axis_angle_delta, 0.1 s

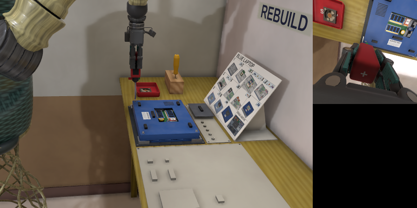R 646 -69 216, 1 1 -100, -62 -79 -1, 41. Camera -239 -1053 607, 66 63 -40, 71 -71 5

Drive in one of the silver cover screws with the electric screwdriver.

position: -0.1 0.0 -0.8; rotation: 0.35 -0.86 0.37 0.1; gripper: 3.2
